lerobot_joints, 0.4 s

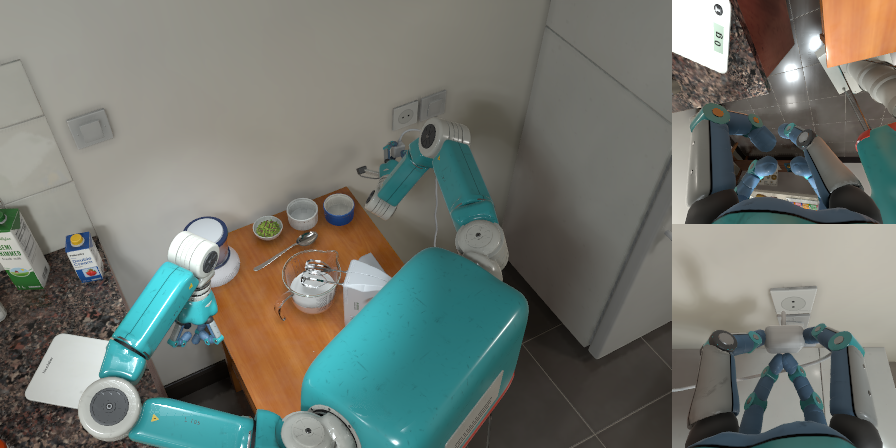R joints 85 62 -135 92 26 -93 -159, 493 -621 169, 38 -92 -7, -67 -32 67, 22, tips 0 -32 122, 33 0 122, 0 3 119, -5 0 120. L joints 98 60 -61 113 -69 115 -6, 370 228 381, -2 24 -97, 10 -96 -25, 6, tips 0 0 123, 19 0 91, 0 -19 91, -19 0 91. Torso joints 437. Base. Camera -345 597 1561, 44 -49 -75, -77 -64 -3
{"right_j1.pos": 84.9, "right_j2.pos": 61.6, "right_j3.pos": -135.4, "right_j4.pos": 91.8, "right_j5.pos": 26.4, "right_j6.pos": -93.1, "right_j7.pos": -159.0, "right_grip.pos": 17, "right_thumb_x.pos": 0.0, "right_thumb_y.pos": -31.7, "right_thumb_z.pos": 121.8, "right_index_x.pos": 33.4, "right_index_y.pos": 0.0, "right_index_z.pos": 122.5, "right_middle_x.pos": 0.0, "right_middle_y.pos": 3.3, "right_middle_z.pos": 119.2, "right_ring_x.pos": -5.3, "right_ring_y.pos": 0.0, "right_ring_z.pos": 120.0, "left_j1.pos": 97.8, "left_j2.pos": 59.7, "left_j3.pos": -61.1, "left_j4.pos": 113.3, "left_j5.pos": -68.6, "left_j6.pos": 115.3, "left_j7.pos": -5.8, "left_grip.pos": 5, "left_thumb_x.pos": 0.0, "left_thumb_y.pos": 0.4, "left_thumb_z.pos": 123.2, "left_index_x.pos": 19.3, "left_index_y.pos": 0.0, "left_index_z.pos": 90.9, "left_middle_x.pos": 0.0, "left_middle_y.pos": -19.4, "left_middle_z.pos": 90.9, "left_ring_x.pos": -19.2, "left_ring_y.pos": 0.0, "left_ring_z.pos": 90.6, "t1.pos": 436.8, "forward.pos": 0.0, "left.pos": 0.0, "turn_left.pos": 0.0}

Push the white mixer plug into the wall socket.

{"right_j1.pos": 83.6, "right_j2.pos": 60.8, "right_j3.pos": -137.3, "right_j4.pos": 84.4, "right_j5.pos": 24.8, "right_j6.pos": -90.0, "right_j7.pos": -162.6, "right_grip.pos": 5, "right_thumb_x.pos": 0.0, "right_thumb_y.pos": -2.4, "right_thumb_z.pos": 107.1, "right_index_x.pos": -9.5, "right_index_y.pos": 0.0, "right_index_z.pos": 96.6, "right_middle_x.pos": 0.0, "right_middle_y.pos": -27.2, "right_middle_z.pos": 87.5, "right_ring_x.pos": 27.5, "right_ring_y.pos": 0.0, "right_ring_z.pos": 86.3, "left_j1.pos": 97.8, "left_j2.pos": 59.8, "left_j3.pos": -61.1, "left_j4.pos": 113.4, "left_j5.pos": -68.6, "left_j6.pos": 115.3, "left_j7.pos": -5.8, "left_grip.pos": 5, "left_thumb_x.pos": 0.0, "left_thumb_y.pos": 0.2, "left_thumb_z.pos": 123.1, "left_index_x.pos": 19.2, "left_index_y.pos": 0.0, "left_index_z.pos": 91.2, "left_middle_x.pos": 0.0, "left_middle_y.pos": -19.3, "left_middle_z.pos": 90.8, "left_ring_x.pos": -19.3, "left_ring_y.pos": 0.0, "left_ring_z.pos": 90.5, "t1.pos": 436.8, "forward.pos": 0.0, "left.pos": 0.0, "turn_left.pos": 0.0}
